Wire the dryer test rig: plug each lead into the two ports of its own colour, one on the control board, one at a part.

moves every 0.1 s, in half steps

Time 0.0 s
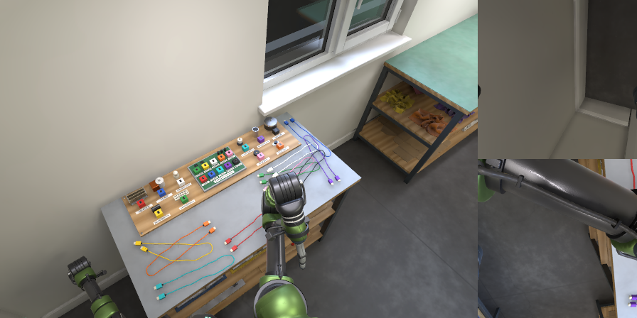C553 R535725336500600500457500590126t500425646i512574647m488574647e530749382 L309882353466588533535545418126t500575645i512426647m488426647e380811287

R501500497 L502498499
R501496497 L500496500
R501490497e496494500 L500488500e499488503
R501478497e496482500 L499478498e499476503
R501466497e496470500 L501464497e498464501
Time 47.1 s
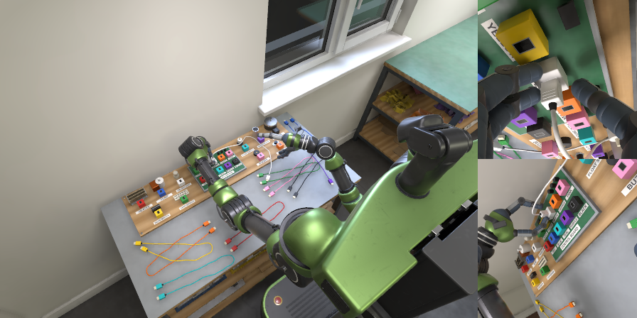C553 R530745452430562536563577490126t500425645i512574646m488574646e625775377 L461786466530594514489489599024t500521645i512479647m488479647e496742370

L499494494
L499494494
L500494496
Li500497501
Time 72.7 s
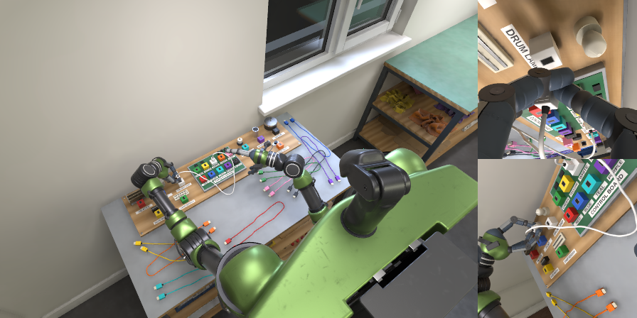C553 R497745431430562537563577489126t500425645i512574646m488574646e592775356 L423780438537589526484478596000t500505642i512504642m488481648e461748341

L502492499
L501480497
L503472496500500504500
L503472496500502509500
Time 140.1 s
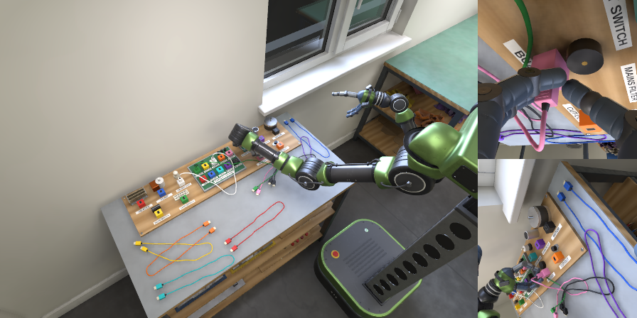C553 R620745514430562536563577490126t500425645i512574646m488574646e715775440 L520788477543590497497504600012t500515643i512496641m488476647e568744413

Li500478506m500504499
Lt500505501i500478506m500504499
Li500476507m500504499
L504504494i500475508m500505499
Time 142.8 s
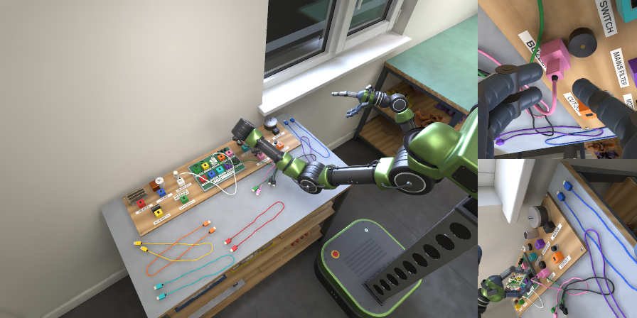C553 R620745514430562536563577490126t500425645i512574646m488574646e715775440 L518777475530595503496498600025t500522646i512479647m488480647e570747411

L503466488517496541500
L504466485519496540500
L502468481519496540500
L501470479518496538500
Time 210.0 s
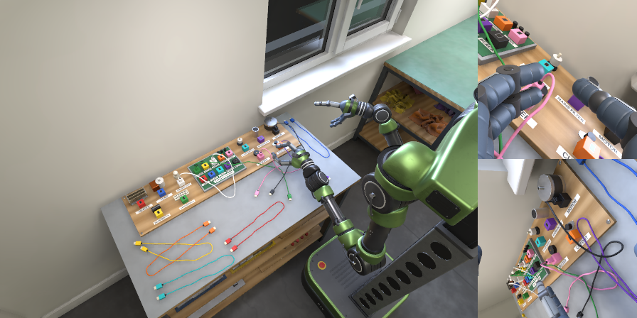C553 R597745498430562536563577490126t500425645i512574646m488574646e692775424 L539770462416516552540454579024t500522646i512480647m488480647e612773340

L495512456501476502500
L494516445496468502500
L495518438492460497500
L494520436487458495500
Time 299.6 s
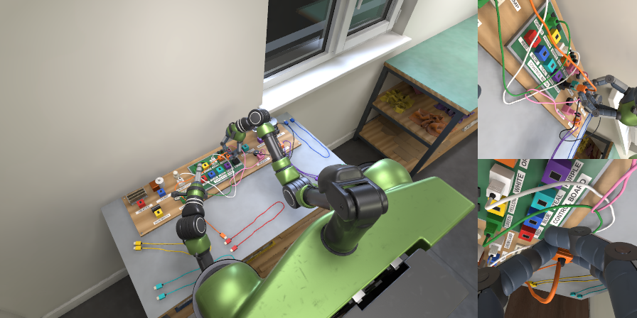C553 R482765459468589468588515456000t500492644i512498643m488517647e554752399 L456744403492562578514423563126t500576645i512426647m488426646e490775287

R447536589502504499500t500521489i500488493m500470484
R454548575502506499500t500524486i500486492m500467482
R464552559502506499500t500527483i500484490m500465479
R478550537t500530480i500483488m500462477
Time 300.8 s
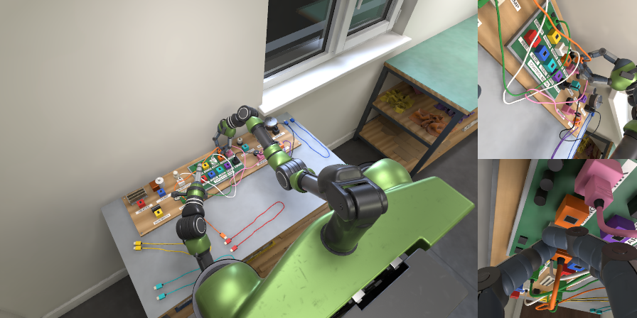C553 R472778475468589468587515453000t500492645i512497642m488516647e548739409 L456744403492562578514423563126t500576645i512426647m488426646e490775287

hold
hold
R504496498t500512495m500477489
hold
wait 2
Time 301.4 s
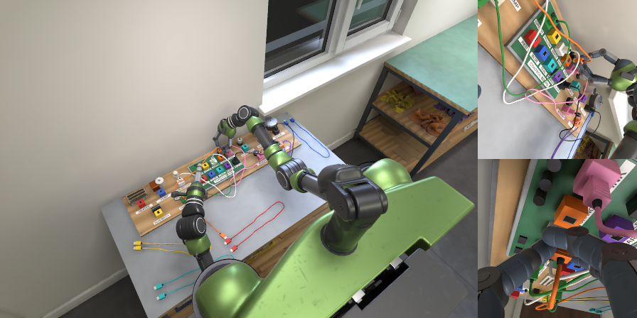C553 R473778475468589468587515453000t500492645i512497642m488516647e548739409 L456744403492562578514423563126t500576645i512426647m488426646e490775287

R501502497502504499500
R502508495504506498500
R503512492505508497500
R506512493505508497500
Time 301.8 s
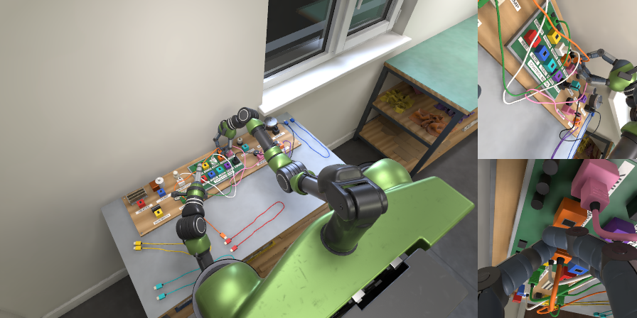C553 R473780475468590471586515451000t500492645i512497642m488516647e548741408 L456744403492562578514423563126t500576645i512426647m488426646e490775287

R504512494
R503510496
R502510499
R502510499
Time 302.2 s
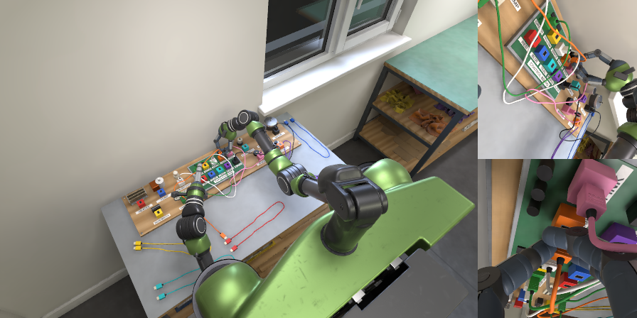C553 R473782475468591473585515449000t500492645i512497642m488516647e549743406 L456744403492562578514423563126t500576645i512426647m488426646e490775287

R501510497
R501508497t500518490m500481493
R501508497t500519489i500495497m500480493
Rt500523486i500492495m500477490
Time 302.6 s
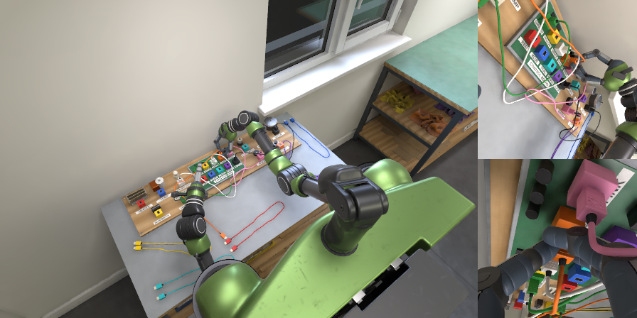C553 R473783475468591473585515449000t500494644i512497642m488518648e549743406 L456744403492562578514423563126t500576645i512426647m488426646e490775287

Rt500525485i500489493m500472488
Rt500527482i500486491m500469485
Rt500529479i500484489m500466483
Rt500532476i500482488m500463481
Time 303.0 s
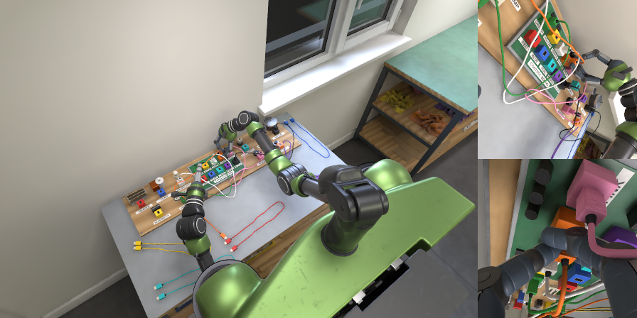C553 R473783475468591472585515449000t500496642i512496641m488519648e549743406 L456744403492562578514423563126t500576645i512426647m488426646e490775287

R502506499498500501500t500531477
R503510501495500503500
R501514502495498498500t500530478
R498514501498498490500
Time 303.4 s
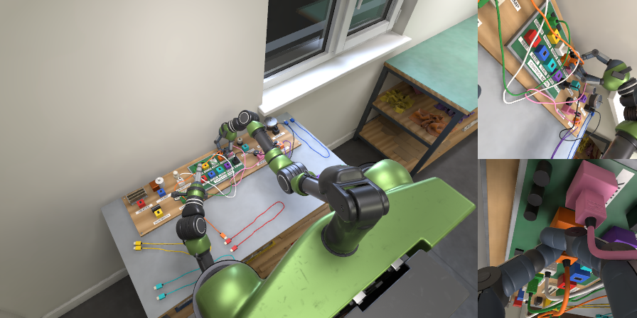C553 R473783475468590470585513449000t500496642i512495641m488519648e549742407 L456744403492562578514423563126t500576645i512426647m488426646e490775287

R495512498505498482500
R493514494509500478500
R494514496509500482500
R496516497
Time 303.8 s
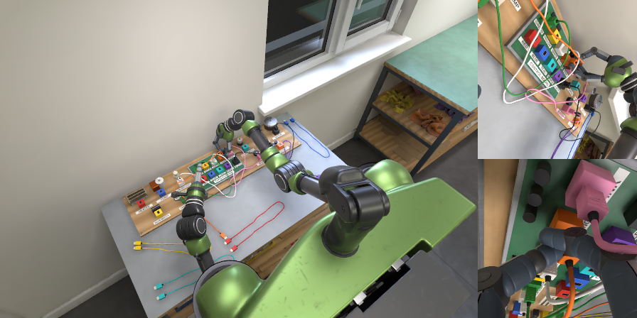C553 R473784474478594473586506450000t500498641i512494641m488520648e546739408 L456744403492562578514423563126t500576645i512426647m488426646e490775288

R502518499499500503500
R505518502492502515500
R509518505486502522500
R509518505486502522500
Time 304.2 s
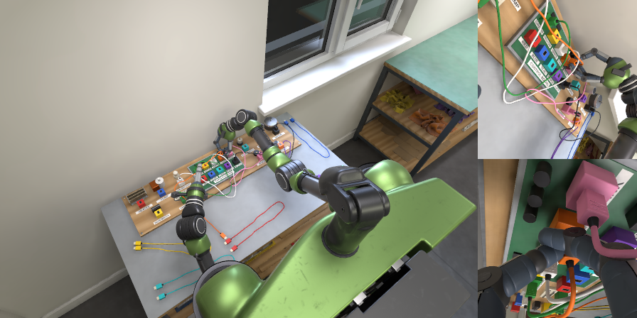C553 R473784475470590468586510449000t500498640i512494640m488521648e547739408 L456744403492562578514423563126t500576645i512426647m488426646e490775288

R506518504490500516500
R503516501496500506500
R499516498506500493500
R496514495513502481500
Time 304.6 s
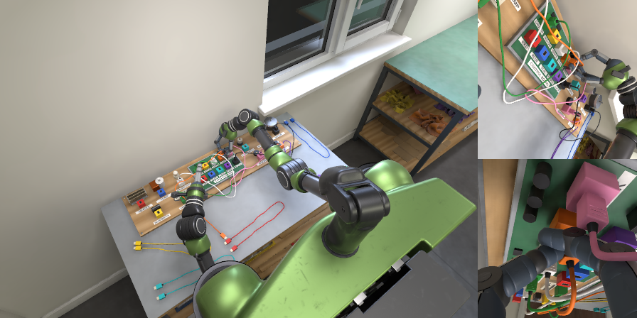C553 R473784475468589467586512450000t500498640i512494640m488521648e548739410 L456744403492562578514423563126t500576645i512426647m488426646e490775288

R493514494518502474500
R492516493519502471500t500527481i500485490
R493516494516500477500
R497518495506500490500
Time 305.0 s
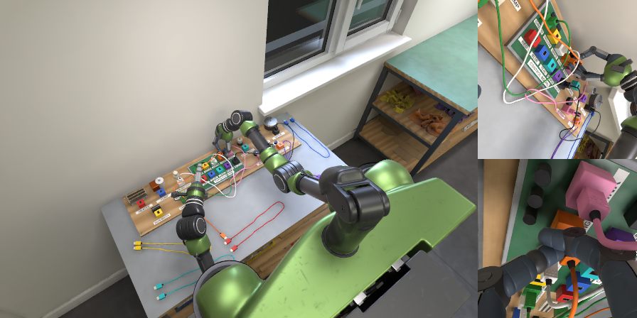C553 R473784474481595475587504450000t500499640i512494640m488521648e545739407 L456744403492562578514423563126t500576645i512426647m488426646e490775288

R502518499499500503500
R505518502493500512500
R507518501493500512500
R504518500495500509500
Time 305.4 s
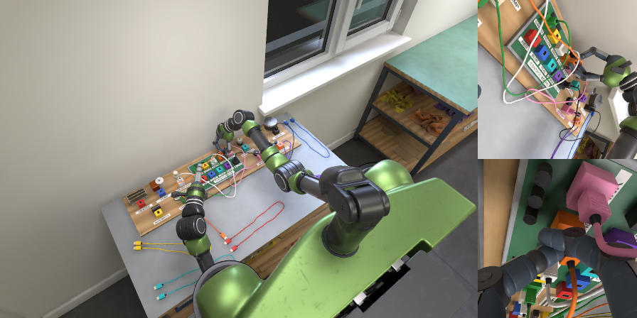C553 R473784475476593472586507450000t500499640i512494640m488521648e545739408 L456744403492562578514423563126t500576645i512426647m488426646e490775288

hold
hold
hold
R502518499500502500500
R502518499496502495500
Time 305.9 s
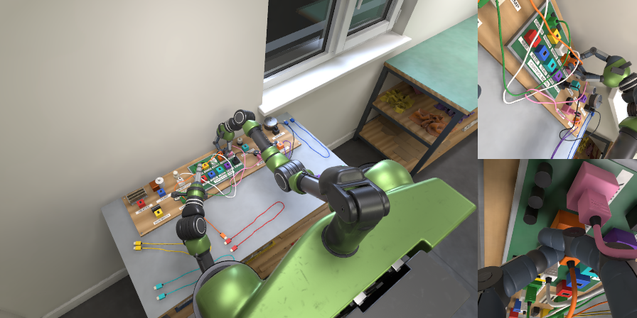C553 R473784475475592471586508450000t500499640i512494640m488521648e546739408 L456744403492562578514423563126t500576645i512426647m488426646e490775288

R500518500489502492500
R499520503483500492500
R502520504480500494500
R504520503483500501500
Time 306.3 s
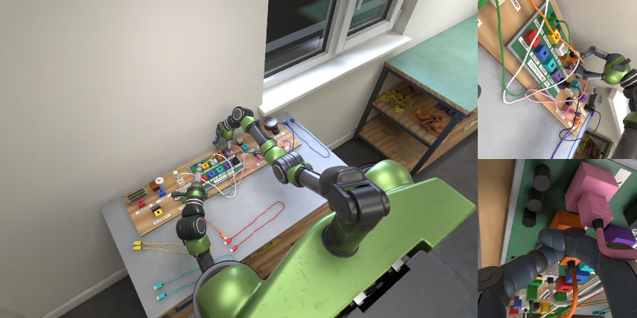C553 R473785475478590462586499450000t500499640i512494640m488521648e544732413 L456744403492562578514423563126t500576645i512426647m488426646e490775288

R504518500489500505500
R504516498497500499500
R500514496506500488500
R497514495514500478500
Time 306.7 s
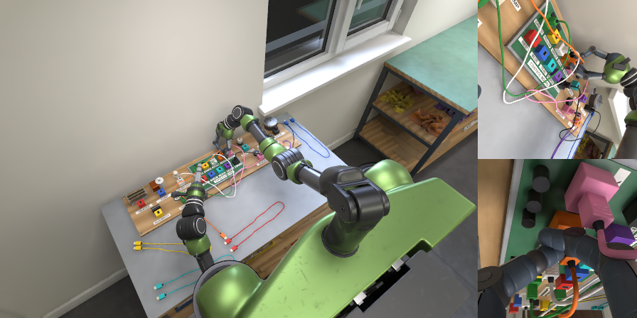C553 R473785475480590461586497450000t500499640i512494640m488521648e543729415 L456744403492562578514423563126t500576645i512426647m488426646e490775288

R494516492518500474500
R497516493515500480500
R500518496506500490500
R504518498498500505500
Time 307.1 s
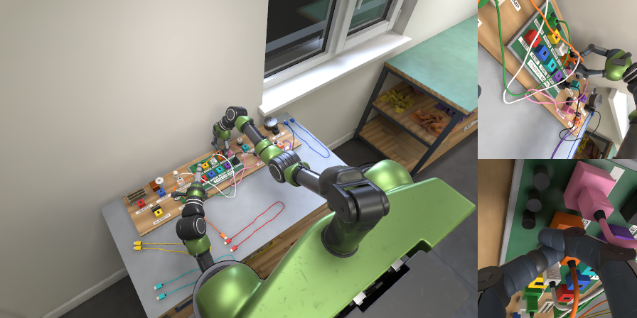C553 R472785475489594467586492449000t500499640i512494640m488521648e540729412 L456744403492562578514423563126t500576645i512426647m488426646e490775288

R506520499491500513500
R508518498491500513500
R505518497
hold
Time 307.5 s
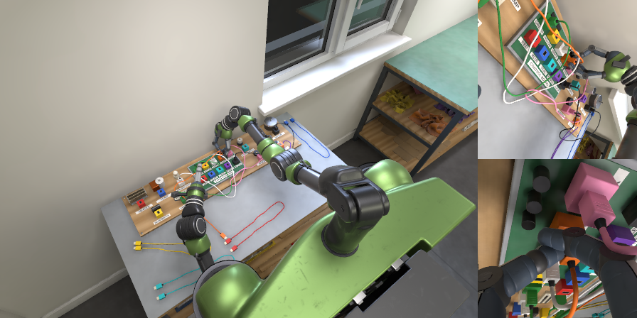C553 R472785475483591462586495450000t500499640i512494640m488521648e542729414 L456744403492562578514423563126t500576645i512426647m488426646e490775288

hold
hold
R505514497501502506500
R507516497501504515500
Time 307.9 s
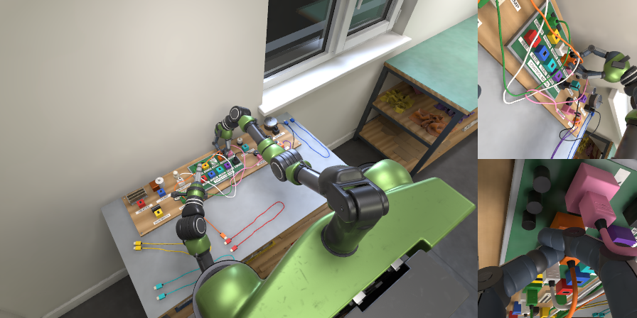C553 R472785475481591462586497450000t500499640i512494640m488521648e542729414 L456744403492562578514423563126t500576645i512426647m488426646e490775288

R510518498500506522500
R512518497499508527500
R512518497502508519500
R507518497507506506500
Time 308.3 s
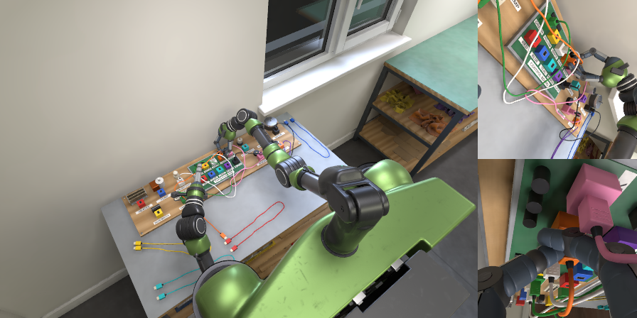C553 R473785475469588464584508446000t500499640i512493640m488521648e547736411 L456744403492562578514423563126t500576645i512426647m488426646e490775288

R502516495512504488500
R498516492518502476500
R498516492518500474500
R498518492513500481500
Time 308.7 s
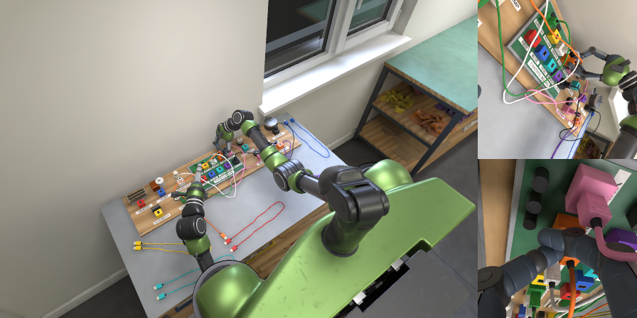C553 R473785475479594472584503446000t500499640i512493640m488521648e545738408 L456744403492562578514423563126t500576645i512426647m488426646e490775288

R502520495504500494500
R505520497494502510500
R511520499486502522500
R512522501482502528500
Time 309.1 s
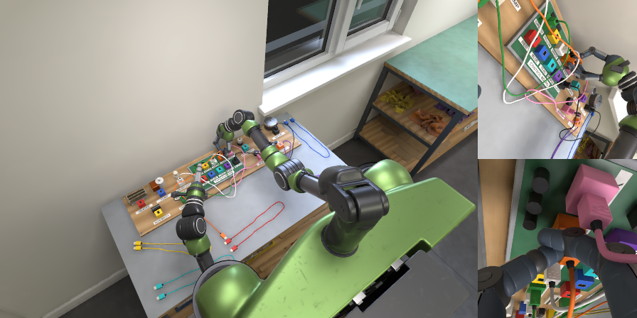C553 R473785475474591468584505446000t500499640i512493640m488521648e545738409 L456744403492562578514423563126t500576645i512426647m488426646e490775288

R511520499486500522500
R508520498494500510500
R505518496506500493500
R499516494515502480500
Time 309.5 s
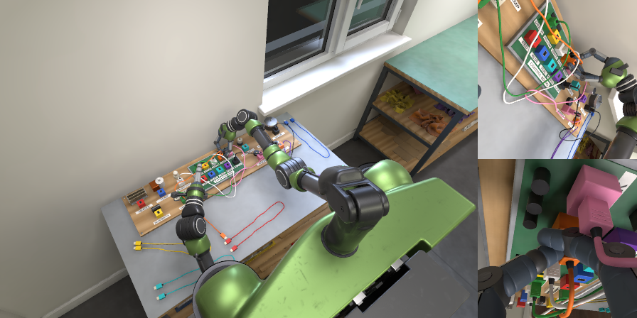C553 R473785475471589466584507446000t500499640i512493640m488521648e547737410 L456744403492562578514423563126t500576645i512426647m488426646e490775288

R498516492518502474500
R498516492516502477500
R501518493506500490500
R505520496496500506500
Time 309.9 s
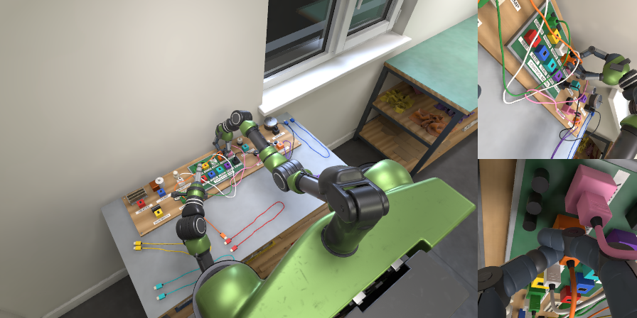C553 R473785475480594472584502446000t500499640i512493640m488521648e544738408 L456744403492562578514423563126t500576645i512426647m488426646e490775288

R508520498491500513500
R508520498493502512500
hold
hold
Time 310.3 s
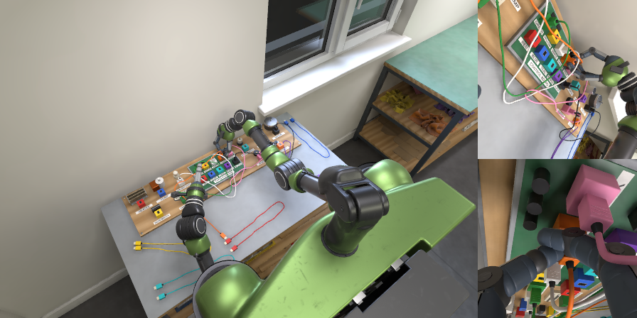C553 R473785475474591468584505446000t500499640i512493640m488521648e546738409 L456744403492562578514423563126t500576645i512426647m488426646e490775288

hold
R504516494507500488500
R502510495516500477500
R501508493522500467500
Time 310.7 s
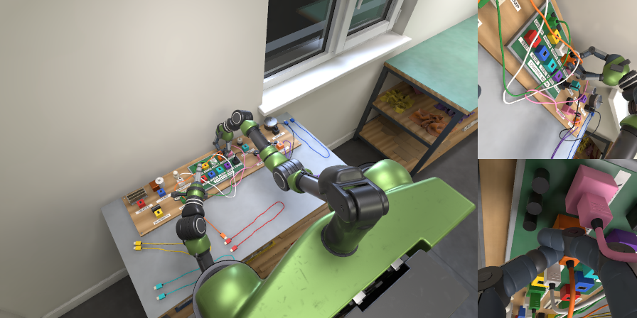C553 R473785475481594472584502446000t500499640i512493640m488521648e545738408 L456744403492562578514423563126t500576645i512426647m488426646e490775288

R501506493524500467500
R501504493524500467500
R502504495521502470500t500526481i500486491m500463482
R503504496517502479500t500517489i500495496m500469486
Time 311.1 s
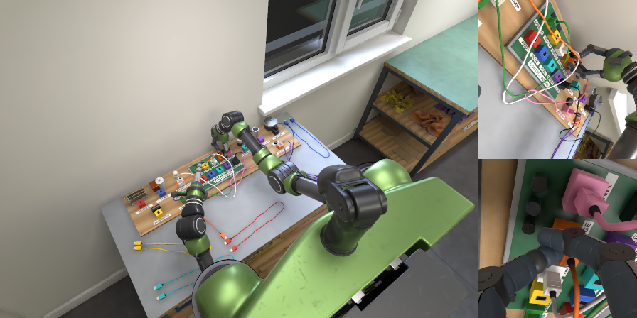C553 R472785475498599484584493446000t500498641i512493640m488521648e540738405 L456744403492562578514423563126t500576645i512426647m488426646e490775288

Rt500498500i500513503m500485494
R505506497505500496500t500483504i500525506m500498498
Rt500480505i500525506m500499498
Rt500482505
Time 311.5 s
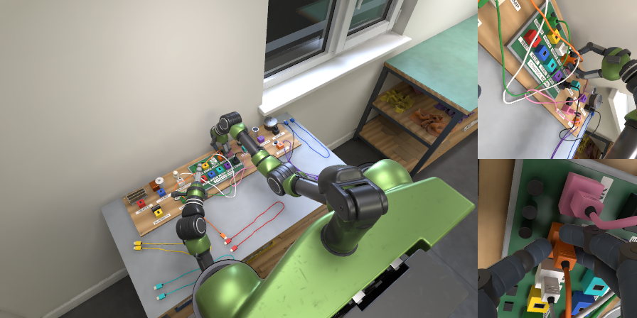C553 R473786475501599487583492446017t500483645i512514645m488520647e539738404 L456744403492562578514423563126t500576645i512426647m488426646e490775288

R502500499t500492502i500510502
hold
hold
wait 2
R503498496
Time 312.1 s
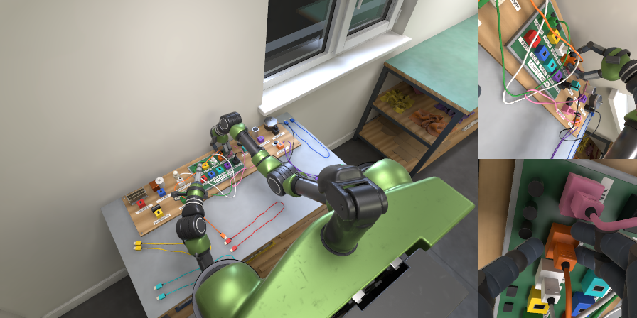C553 R473786475501599487583492446024t500479645i512520646m488520646e539739404 L456744403492562578514423563126t500576645i512426647m488426646e490775287

hold
R505496496
R505496496
R504494494
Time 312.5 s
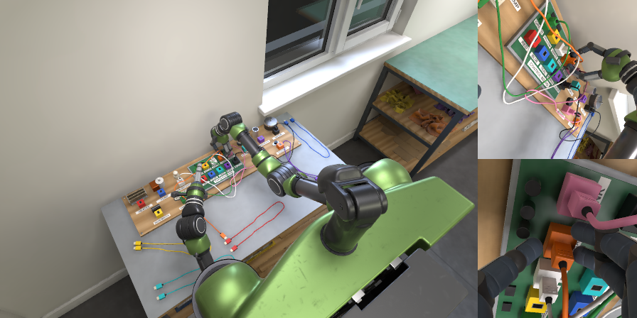C553 R474786474501599487583492446024t500479646i512520646m488520646e539739403 L456744403492562578514423563126t500576645i512426647m488426646e490775287

R503494492
R503492492
R504494494
hold
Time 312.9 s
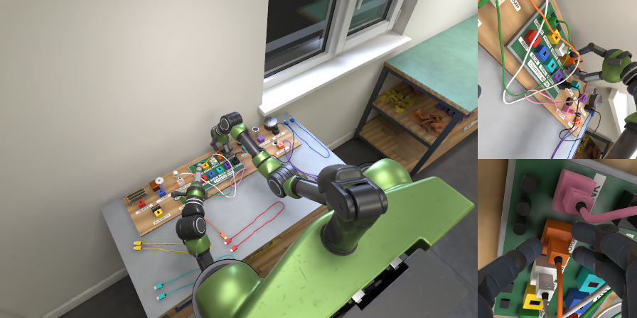C553 R474785474501599487583492446024t500479646i512520646m488520646e540740403 L456744403492562578514423563126t500576645i512426647m488426646e490775287

R503496496
hold
R501498497
hold
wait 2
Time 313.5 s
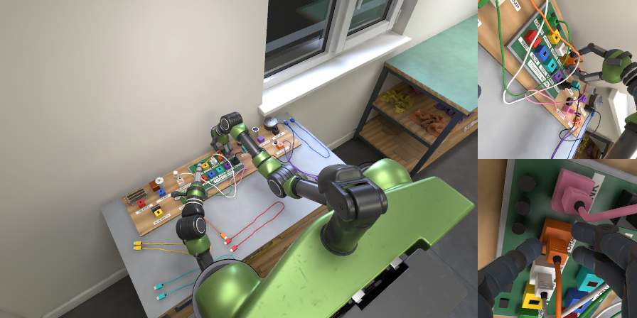C553 R474785473501599487583492446024t500479646i512520646m488520646e540740402 L456744403492562578514423563126t500576645i512426647m488426646e490775287

R502492499 L492510488505496502500t500491500i500509500m500509500
R502482499 L483522477509492505500t500487500i500512500m500512500
R500466500 L469536462514486507500t500488500i500511500m500512500
R500454500 L460544448519480508500t500489500i500511500m500511500
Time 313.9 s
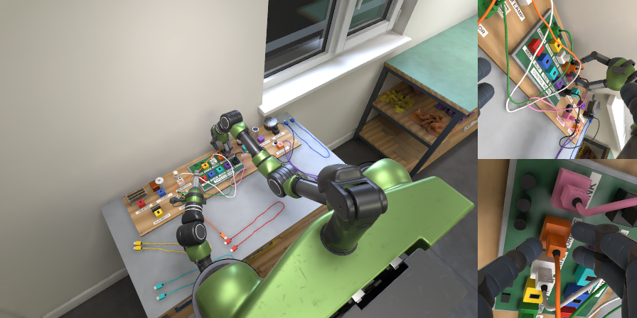C553 R474781474501599487583492446024t500479646i512520646m488520646e540740403 L452748399487558581513420559107t500563646i512438647m488439647e493775282

R502448499508498507500 L452552436522472509500t500488500i500511500m500511500
R505446491515496517500 L450554431522464509500t500488500i500511500m500511500
R511442468525490530500 L449552429519460511500t500489500i500511500m500511500
R517434441531488538500t500496500i500505500m500505500 L451550430515458508500t500489500i500511500m500511500
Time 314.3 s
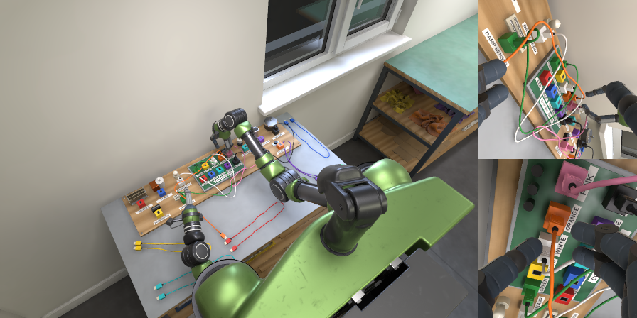C553 R474772471491600497585506448024t500479646i512520646m488520646e542744400 L443757388468546583506414551080t500549646i512452647m488452647e503773265

R522434415536486543500t500487500i500513500m500513500 L452546432512456507500t500488500i500511500m500511500
R523436399536486543500t500480500i500521500m500521500 L454544435509454505500t500488500i500512500m500512500
R524440391536484543500t500475500i500526500m500526500 L454542440504454505500t500488500i500512500m500512500
R525444389535484541500t500473500i500528500m500528500 L454538444501454502500t500488500i500512500m500512500
